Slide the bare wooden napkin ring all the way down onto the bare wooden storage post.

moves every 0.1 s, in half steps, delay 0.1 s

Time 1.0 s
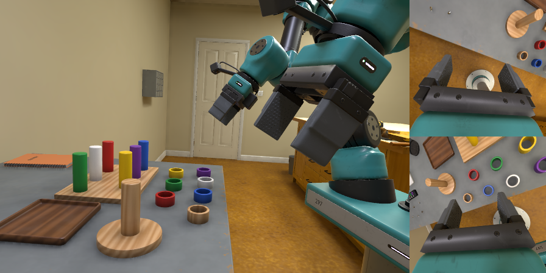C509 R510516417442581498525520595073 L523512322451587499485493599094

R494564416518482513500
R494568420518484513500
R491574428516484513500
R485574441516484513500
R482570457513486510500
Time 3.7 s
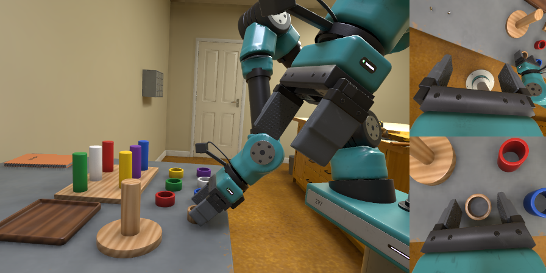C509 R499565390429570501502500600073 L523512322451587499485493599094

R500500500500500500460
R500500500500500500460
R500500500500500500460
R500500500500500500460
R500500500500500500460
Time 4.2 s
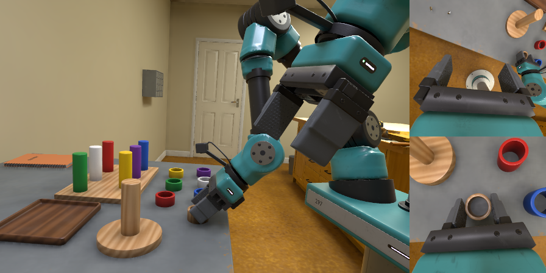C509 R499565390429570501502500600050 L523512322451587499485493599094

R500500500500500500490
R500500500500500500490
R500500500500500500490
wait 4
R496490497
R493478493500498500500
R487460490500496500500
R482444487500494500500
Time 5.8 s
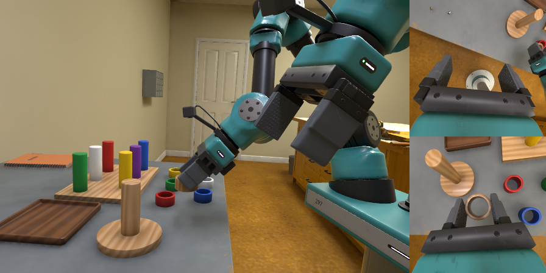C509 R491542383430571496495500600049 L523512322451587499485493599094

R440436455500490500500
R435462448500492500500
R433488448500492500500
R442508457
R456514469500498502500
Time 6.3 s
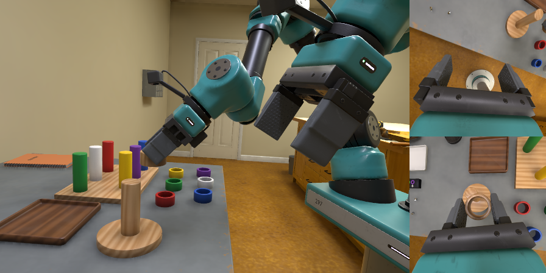C509 R475529370431571490486500599049 L523512322451587499485493599094

R473516480
R485516490
R494510497
hold
hold
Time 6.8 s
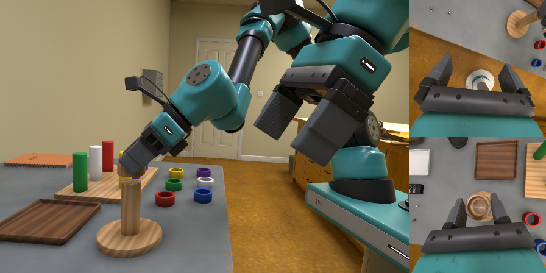C509 R468532365430571490485500599049 L522512322451587499485493599094

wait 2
R500504500
R500508500
R500512500
R500512500
R500514500
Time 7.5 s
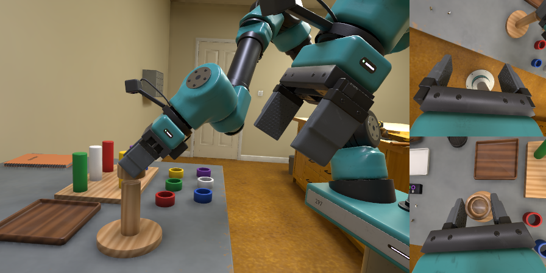C509 R468534365430571490485500599049 L523512322451587499485493599094

R500518500
R500522498
R500526500
R500536500
R500544500
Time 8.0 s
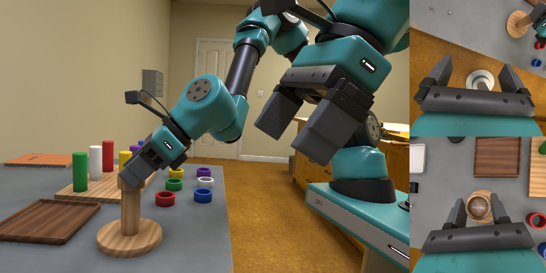C509 R468539365430571490485500599049 L523512322451587499485493599094

R500550500
R500554500
R500554500
R500548500
R500540500
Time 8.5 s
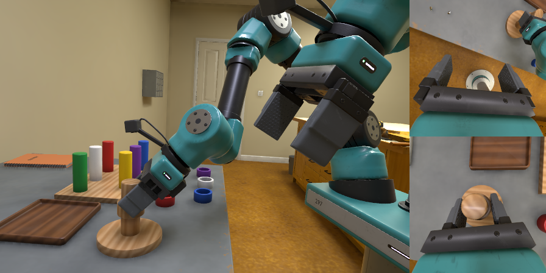C509 R468553365430571490485500599049 L523512322451587499485493599094

R500532500
R500522500
R500514500
R500508500
hold
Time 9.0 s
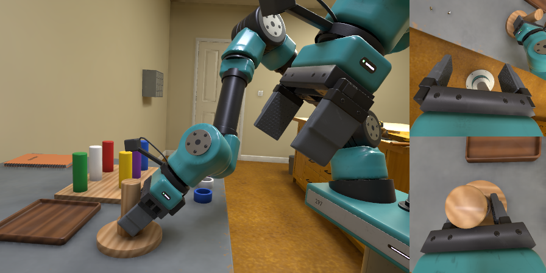C509 R468560365430571490485500599049 L523512322451587499485493599094

hold
R500504500500500498513
hold
hold
hold
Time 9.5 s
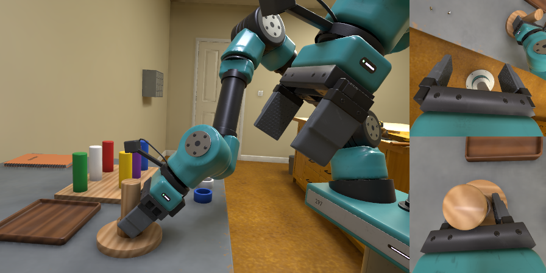C509 R468561365430571489485500599059 L523512322451587499485493599094

R504494501500498500516
R512486502
R522470503500500500500
R536454505
R549438507
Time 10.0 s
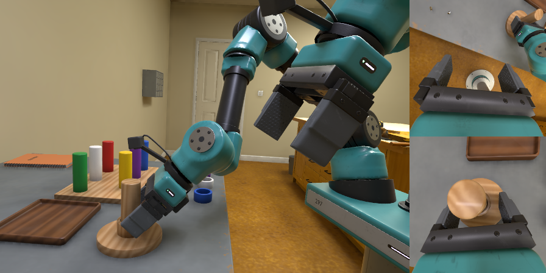C509 R470558366430571489484500599078 L523512322451587499485493599094

R557426509
R555428508
R547442507
R536456505
R521472505
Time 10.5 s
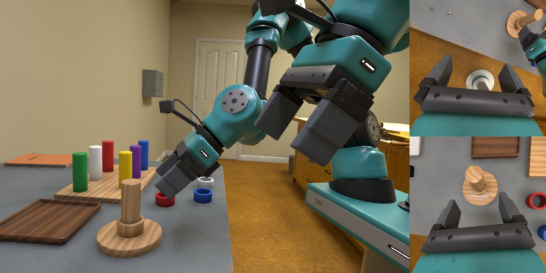C509 R483542368430571489484500599078 L523512322451587499485493599094

R512484502
hold
hold
hold
R500500500
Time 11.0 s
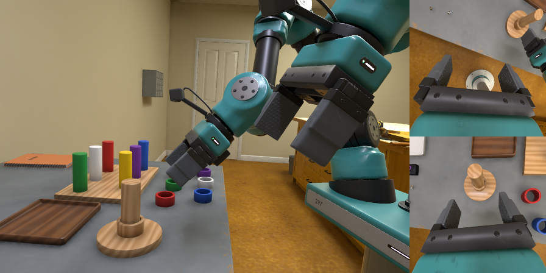C509 R487536368430571489485500599078 L523512322451587499485493599094

hold
hold
hold
hold
hold
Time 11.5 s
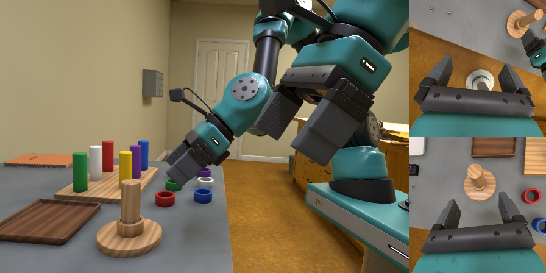C509 R487536368430571489485500599078 L523512322451587499485493599094

hold
hold
hold
hold
hold
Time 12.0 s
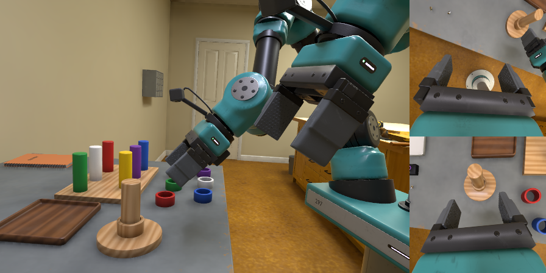C509 R487536368430571489485500599078 L523512322451587499485493599094

done
